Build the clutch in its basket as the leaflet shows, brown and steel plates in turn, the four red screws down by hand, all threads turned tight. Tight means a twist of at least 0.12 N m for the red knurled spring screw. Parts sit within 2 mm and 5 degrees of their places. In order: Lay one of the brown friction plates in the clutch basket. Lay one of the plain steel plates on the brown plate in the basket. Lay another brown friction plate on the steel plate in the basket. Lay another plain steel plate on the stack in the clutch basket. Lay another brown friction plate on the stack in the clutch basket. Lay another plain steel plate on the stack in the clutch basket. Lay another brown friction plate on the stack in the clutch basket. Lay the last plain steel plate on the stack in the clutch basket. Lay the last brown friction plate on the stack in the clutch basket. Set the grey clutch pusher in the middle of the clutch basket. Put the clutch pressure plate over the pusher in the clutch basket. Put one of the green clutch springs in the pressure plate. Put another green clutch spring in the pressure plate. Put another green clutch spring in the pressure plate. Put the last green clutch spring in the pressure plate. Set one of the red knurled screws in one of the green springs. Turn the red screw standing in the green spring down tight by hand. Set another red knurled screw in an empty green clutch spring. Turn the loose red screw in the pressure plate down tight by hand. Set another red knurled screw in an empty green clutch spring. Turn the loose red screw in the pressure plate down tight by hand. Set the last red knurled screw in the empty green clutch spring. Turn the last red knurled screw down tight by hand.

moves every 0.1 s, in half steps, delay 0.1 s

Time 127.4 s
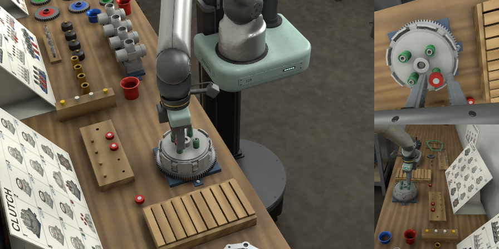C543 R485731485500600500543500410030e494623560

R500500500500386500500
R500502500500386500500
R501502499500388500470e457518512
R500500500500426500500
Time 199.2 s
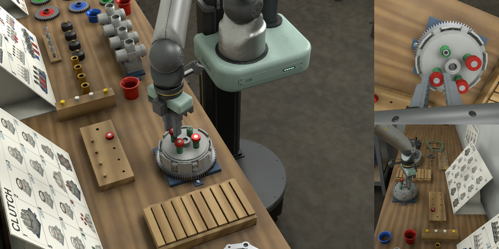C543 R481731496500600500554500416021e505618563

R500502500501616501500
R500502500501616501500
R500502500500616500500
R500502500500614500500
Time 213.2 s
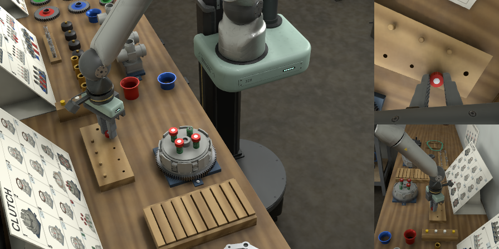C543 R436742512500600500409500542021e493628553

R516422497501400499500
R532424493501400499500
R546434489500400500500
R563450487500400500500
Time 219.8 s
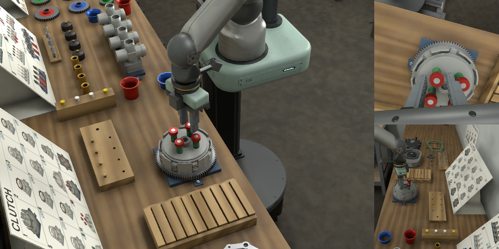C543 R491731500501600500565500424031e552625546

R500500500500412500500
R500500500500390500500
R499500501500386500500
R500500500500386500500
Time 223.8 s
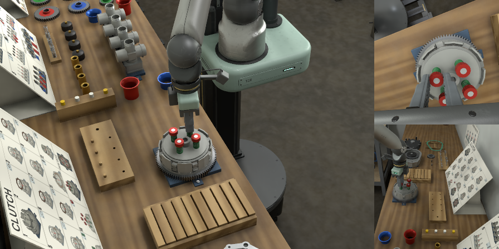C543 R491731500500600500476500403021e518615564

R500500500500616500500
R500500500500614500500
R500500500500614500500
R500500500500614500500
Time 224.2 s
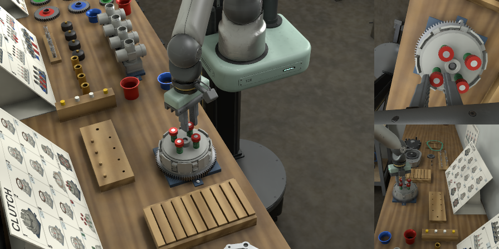C543 R491731500500600500415500447021e521615562

R499500499501614501500
R499500499500616500500
R499500499500616500500
R499500499500614500500
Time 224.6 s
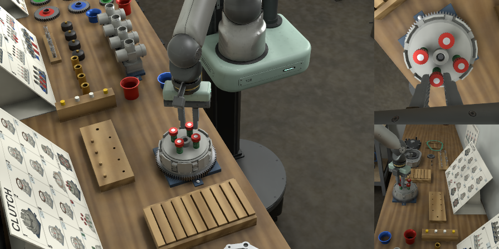C543 R491731500500600500410500543021e525615560

R499500499500614500500
R499500499501616501500
R497500500501616501500
R497500500500614500500
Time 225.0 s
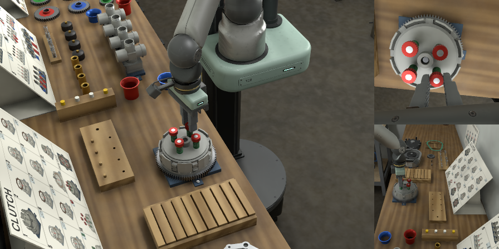C543 R491731500501600500466500594021e529616558

R497500500501614501500
R497500500501614501500
R497500500501616501500
R497500500501616501500
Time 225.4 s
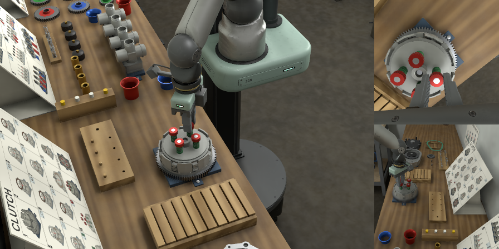C543 R491731499501600500552500586021e535617556

R497500500501614501500
R499500501501614501500
R499500501501614501500e541516477
R499500501500616500500
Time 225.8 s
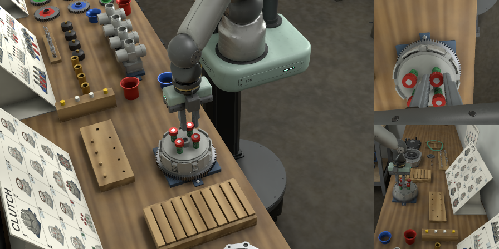C543 R491731499500600500599500514021e542620552

R499500501501616501500
R499500501501614501500
R499502501501610501500e565544459
R499500501500574500500e562544461
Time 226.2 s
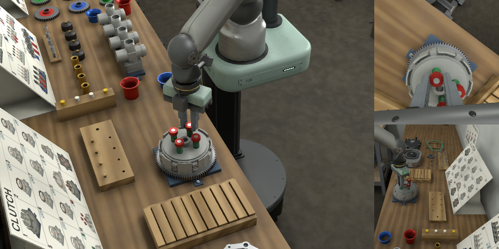C543 R491732499500600500574500433021e553626545

R499500501500528500500
hold
hold
R499500501500500500510
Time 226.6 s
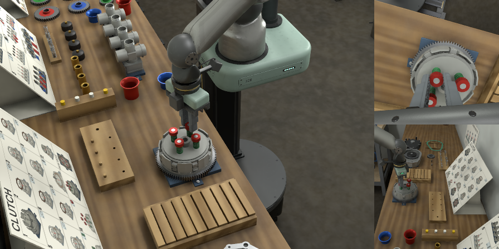C543 R491732499500600500565500424026e557629543

hold
hold
hold
R500500500500480500500
R500500500500436500500
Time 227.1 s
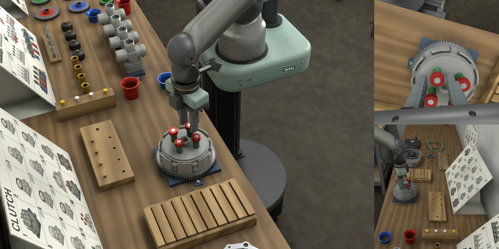C543 R491732500500600500569500428031e556628543

R500500500500400500500
R500500500500386500500
R500500500500386500500
R500498500500386500500
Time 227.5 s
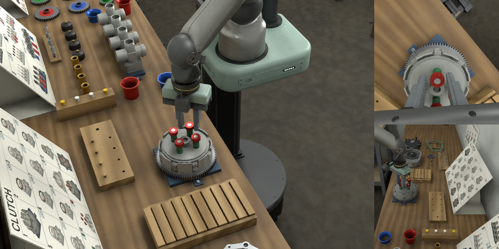C543 R491732500500600500600500491031e547622549

R501498499500386500500
R500500500500386500500
R500500500499386499500
R500500500500386497500
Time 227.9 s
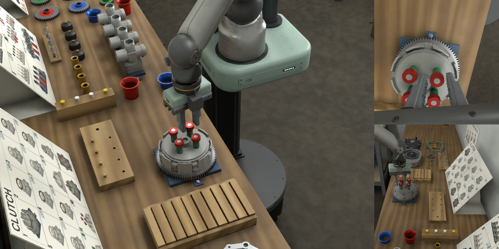C543 R491732500500600500570500572031e539618554

R500500500500384500500
R500500500500386500500
R501500501500386500500
R500500500500386500500
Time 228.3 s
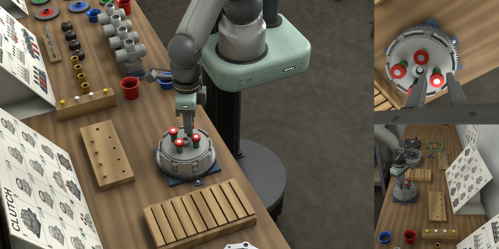C543 R491732500500600500489500599031e532616557

R500500500500386500500
R500500500500386500500
R500500500500386500500
R500500500501384499500
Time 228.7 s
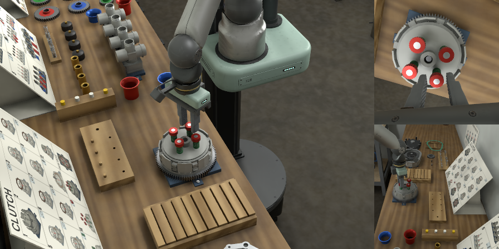C543 R491731500500600500416500554031e527615559

R500500500501384499500
R500500500500386500500
R500500500500386500500
R500500500500386500500
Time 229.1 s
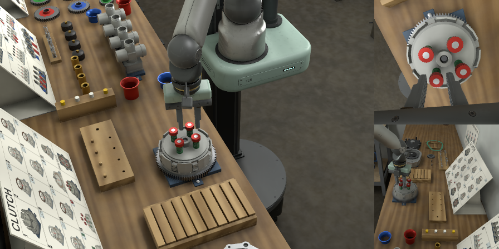C543 R491732500500600500405500468031e523615561

R500500500499386499500
R500500500499386499500
R500500500500386500500
R500500500500384500500
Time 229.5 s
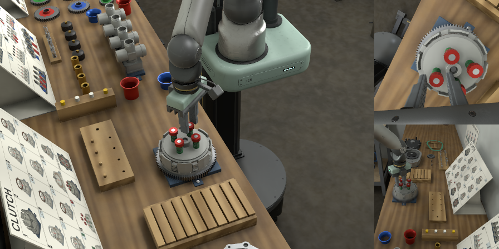C543 R491732499500600500465500406031e519615563

R500500500500384500500
R499500501500386500500
R500500500500386500500
R500500500500386500500
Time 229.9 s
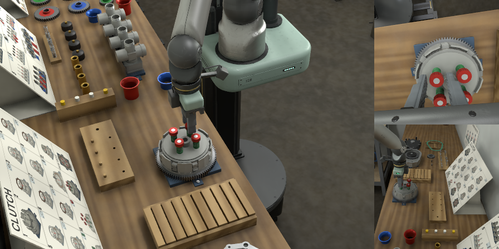C543 R491732500500600500560500420031e515615564

R500500500500404500469
R500500500499450499500
R500500500499486499500
hold
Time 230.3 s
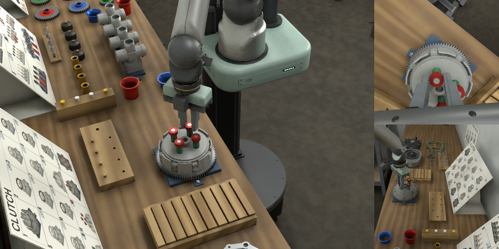C543 R491732499500600500589500454021e513615565

R500500500500518500500
R500500500500564500500
R500500500500602500500
R499500501500614500500
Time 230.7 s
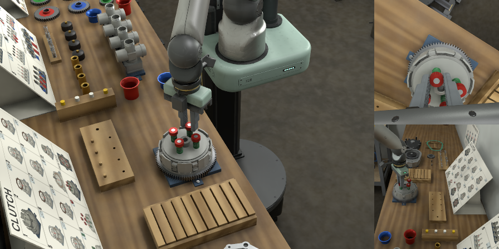C543 R491732499500600500560500420021e515615564

R500500500500614500500
R500500500500614500500
R500500500500616500500
R500500500500616500500
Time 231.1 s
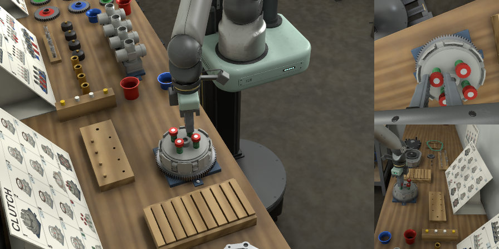C543 R491732500500600500476500403021e519615563

R500500500500614500500
R500500500500614500500
R500500500500616500500
R500500500501616501500
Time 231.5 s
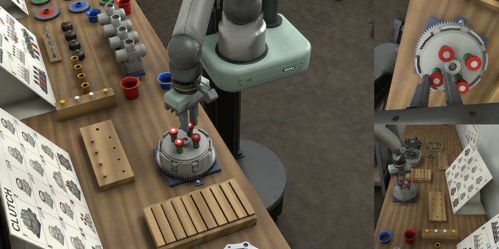C543 R491732500500600500415500447021e522615561

R499500499500614500500e525504489
R499500499500614500500
R499500499501614501500
R499500499500614500500
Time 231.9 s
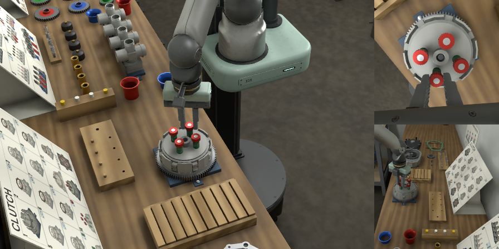C543 R491732500500600500406500533021e527616559

R499500499500616500500
R497500500501616501500
R497500500501614501500
R497500500500614503500
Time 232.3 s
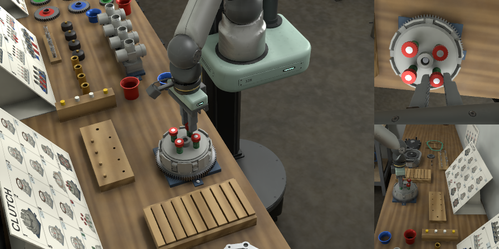C543 R491732500501600500466500594021e532617557

R497500500501614501500
R497500500500614500500
R497500500501616501500
R497500500501616501500
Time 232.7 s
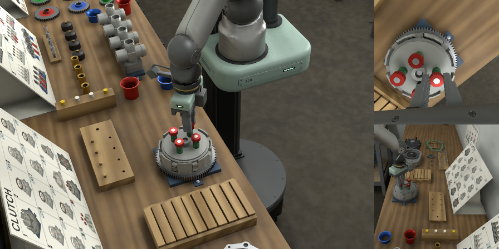C543 R491732499501600500551500586021e538618554

R499500501501614501500
R499500501501614501500
R499500501501616501500
R499500501501614501500
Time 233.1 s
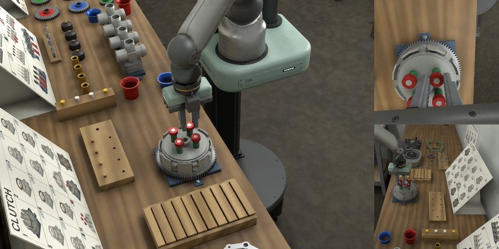C543 R491732499500600500599500514021e546622549

R499500501501614501500e550530469
R499502501501616501500
R499500501501596501500e560548460
R499500501500550500500
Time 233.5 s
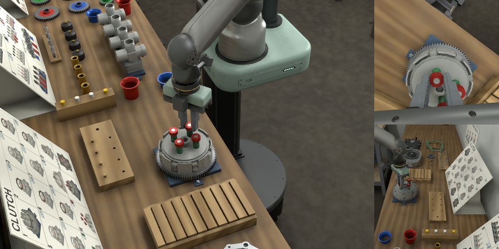C543 R491732499500600500574500433021e558630542

hold
hold
R500500500500500500500
hold
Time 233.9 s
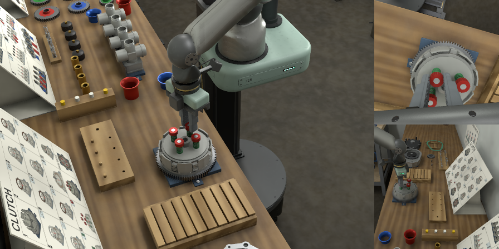C543 R491732499500600500565499424021e559631541

hold
hold
R500500500500500500510
R500500500500500500509
hold
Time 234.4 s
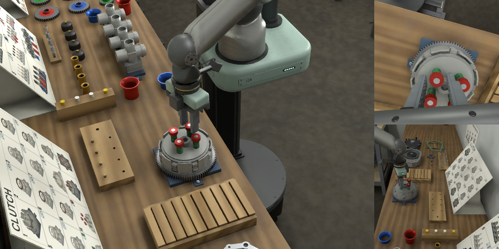C543 R491732499500600500564500424030e559631541

R500500500500468500500
R500500500501420501500
R499500501500394500500
R500500500500386500500
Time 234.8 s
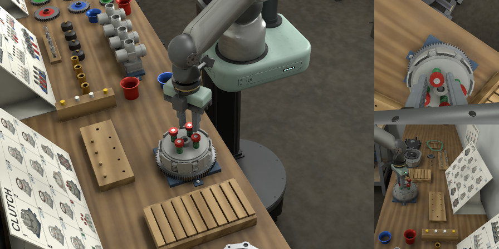C543 R491732500500600500594500465030e554626545

R500500500500384500500
R500500500500386500500
R499498501500386500500
R500498500500386500500
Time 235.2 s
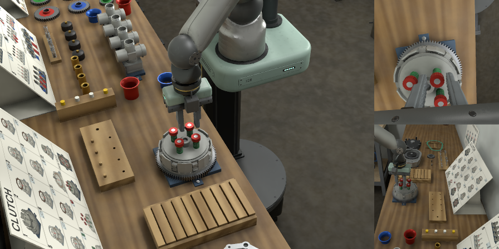C543 R491732500500600500586500551030e544621551

R500500500501386499500
R500500500501386499500
R500500500499386499500
R500500500499386499500
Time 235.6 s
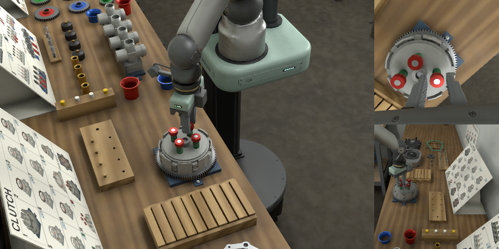C543 R491732500500600500515500599030e536617555

R500500500500384500500
R500500500500386500500
R500500500500386500500
R500500500500386500500
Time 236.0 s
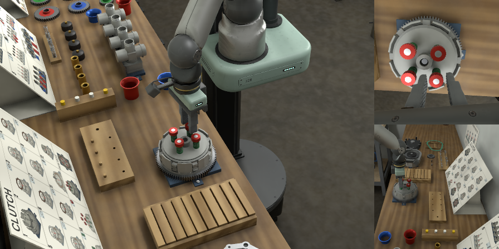C543 R491732500500600500433500574030e530616558

R500500500501386499500
R500500500501386499500
R500500500500386500500
R500500500500386500500
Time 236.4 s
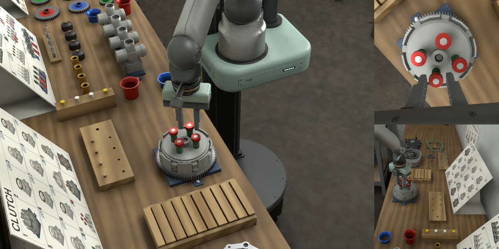C543 R491732500500600500400500495030e525615560

R500500500500384500500
R500500500500384500500
R501500501500386500500
R500500500499386499500
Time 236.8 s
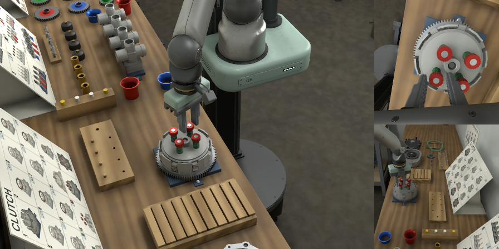C543 R491732500500600500442500419030e521615562

R500500500499386499500
R500500500500386500500
R500500500500386500500
R500500500500386500500
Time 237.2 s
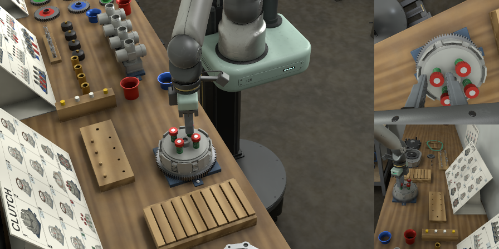C543 R491732500500600500526500403030e517615563

R500500500500384500500
R500500500500384500500
R499500499500416500500
R500500500500464500470
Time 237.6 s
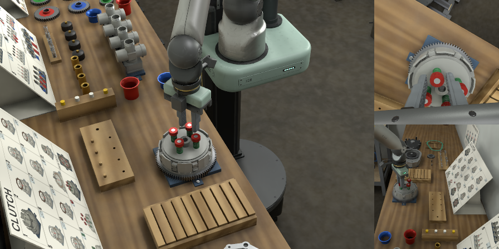C543 R491732500500600500587500451030e514615565

hold
hold
hold
hold
R499500501500532500500
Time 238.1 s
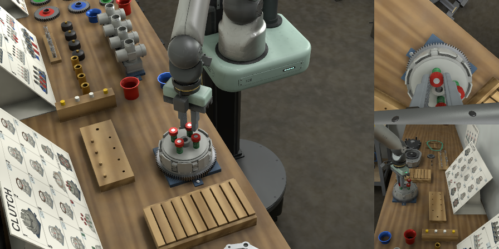C543 R491732499500600500589500454021e514615565

R499500501500580500500
R500500500500608500500
R500500500500614500500
R500500500500616500500
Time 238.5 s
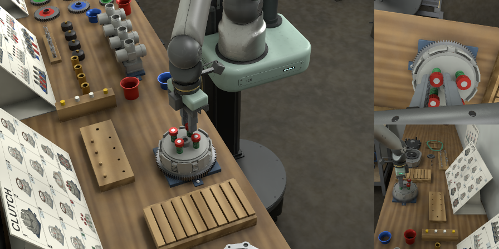C543 R491732500500600500525500403021e517615563

R500500500500616500500
R500500500500614500500e523500490
R500500500500614500500
R500500500500614500500
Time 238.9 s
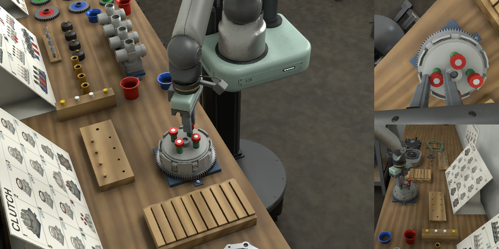C543 R491732500500600500450500414021e521615562

R500500500500614500500
R500500500501614501500
R499500499501616501500
R499500499500616500500
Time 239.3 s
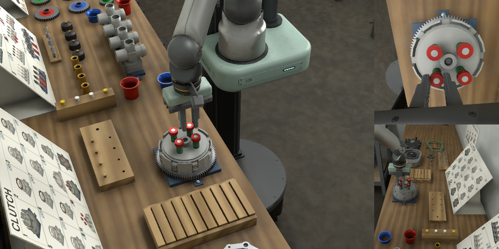C543 R491732500500600500400500496021e525615560

R499500499500614500500
R499500499501614501500
R499500499501616501500
R499500499499616501500
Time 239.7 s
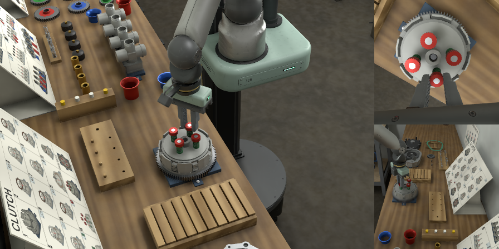C543 R491732500501600501426500567021e530616558

R497500500499614501500
R497500500501614501500
R497500500501614501500
R497500500501614501500
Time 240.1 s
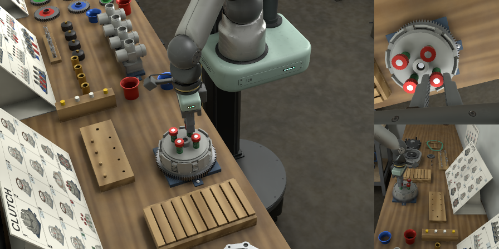C543 R491732500501600500505500600021e535617555

R497500500501616501500e538512482
R497500500501616501500
R499500501501614501500
R499500501501614501500
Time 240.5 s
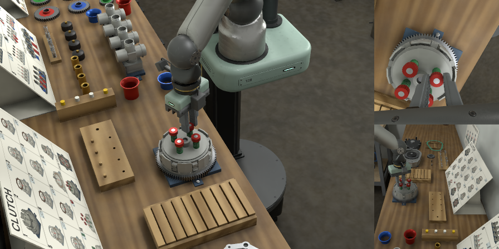C543 R491732500501600500587499550021e543620551

R499500501501616501500
R500500500501616501500
R499500499499616501500
R499502499499616501500
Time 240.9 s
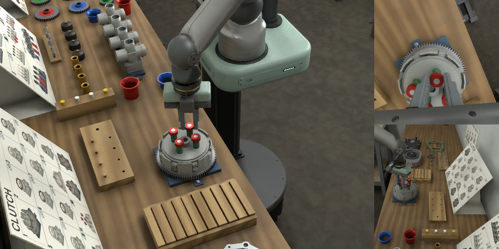C543 R491732500500600500597500476022e552625546

R499502501501618501500e555544462
R499502501501586501500e549544465
R499502501500538500500
R499502501
